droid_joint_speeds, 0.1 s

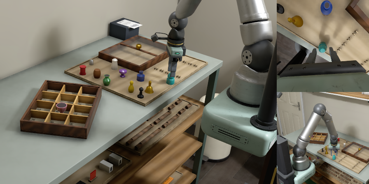R joints 28 27 17 131 -19 25 -35, 406 -80 64, 0 0 -100, 64 -76 0, 44. Torso joints 526. Camera -344 1392 834, 46 -75 -47, -83 -56 8

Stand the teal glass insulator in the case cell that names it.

[-0.18, 0.24, -0.19, 0.00, -0.15, -0.26, 0.15, 0.60, 0.000]
